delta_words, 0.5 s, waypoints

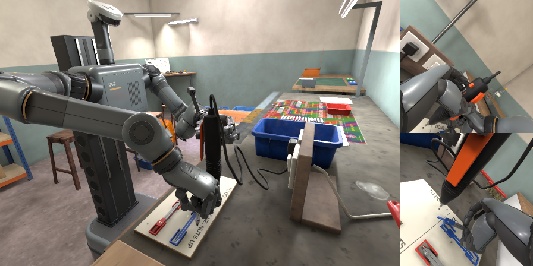R -13 333 357, -2 100 0, 97 2 -26, 0, tips 17 32 108, 24 51 110, 6 45 63, -14 43 57. L 20 180 441, -30 4 -95, -95 1 30, 40, tips 16 -18 124, 26 -75 125, 6 -75 125, -13 -39 59. Base. Camera 370, -2 37 93, 100 5 0

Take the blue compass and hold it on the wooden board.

R up 1 open 1t501509496i499492494m500500500r500500500 L up 1 tipright 1 close 15t503481497i498511498m500508498r500499500 B500500499
